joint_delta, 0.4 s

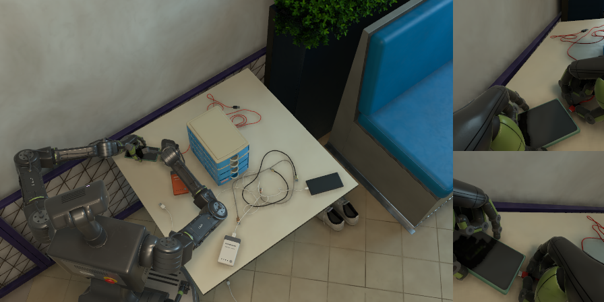R joints 52 18 -59 86 36 -63 53, 563 18 -2, -4 31 -95, 99 17 1, 1, tips 17 34 106, 18 56 108, 7 45 63, -10 43 56, -22 42 51. L joints 76 44 -96 101 42 -43 89, 552 108 14, 4 -41 -91, -100 -7 -2, 47, tips 18 -4 124, 15 -86 125, 6 -45 63, -10 -43 56, -22 -42 51. Torso joints 310. Base. Camera -366 -558 1812, 48 14 -86, 25 -97 -2

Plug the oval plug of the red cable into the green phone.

R482485506524418449603499t502508496i502492495m500500501r500500500l500500500 L490499500501480501511485t498489500i501513500m500501501r500500500l500500500 B500500500
